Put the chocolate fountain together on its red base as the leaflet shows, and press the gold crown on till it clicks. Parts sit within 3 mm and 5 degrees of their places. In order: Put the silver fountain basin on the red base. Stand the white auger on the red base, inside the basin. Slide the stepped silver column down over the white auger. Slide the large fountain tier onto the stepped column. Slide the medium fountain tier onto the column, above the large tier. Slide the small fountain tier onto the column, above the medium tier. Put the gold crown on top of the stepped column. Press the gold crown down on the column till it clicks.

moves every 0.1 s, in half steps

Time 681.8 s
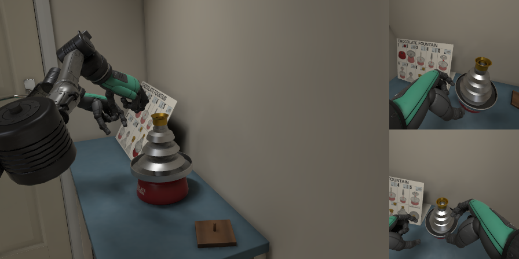C519 R454559465486588545596500529041t515519625i523574625m506575625r490540566l479539560e447539353 L438584494549583474453500412040t515491624i515415625m507457574r490460566l478460559e333588510

hold
hold
hold
hold
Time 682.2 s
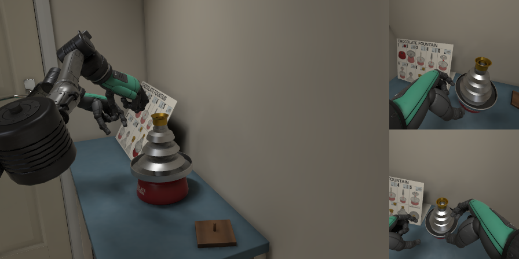C519 R454559465486588545596500529041t515519625i523574625m506575625r490540566l479539560e447539353 L438584494549583474453500412040t515491624i515415625m507457574r490460566l478460559e333588510

done
